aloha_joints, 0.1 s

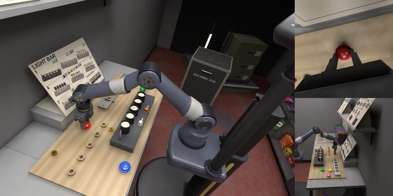R joints -13 64 50 0 67 9, 654 139 36, 0 -1 -100, 8 -100 1, 40. Torso joints 538. Base. Camera 266 674 795, 11 -77 -63, -95 -28 17
[-0.232, 1.113, 0.866, -0.005, 1.168, 0.153, 0.36, 0.538, 0.000, 0.000, 0.000]

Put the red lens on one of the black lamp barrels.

[-0.232, 1.106, 0.869, -0.005, 1.172, 0.153, 0.24, 0.538, 0.000, 0.000, 0.000]
